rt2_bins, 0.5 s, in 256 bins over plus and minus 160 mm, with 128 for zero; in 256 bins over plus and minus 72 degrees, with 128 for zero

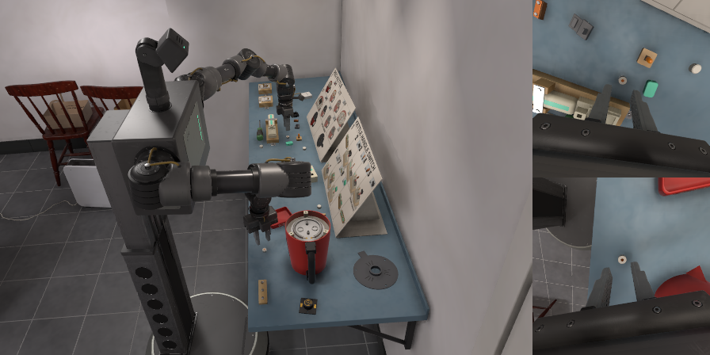R 310 -8 63, 0 0 -100, 87 50 0, 30. L 383 757 68, 0 0 -100, 25 -97 0, 30. Base. Camera 473 -1154 1219, -9 79 -61, 100 5 -7

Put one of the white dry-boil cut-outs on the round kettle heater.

0 129 129 122 128 128 121 186 128 128 126 128 128 128 185 128 128 128
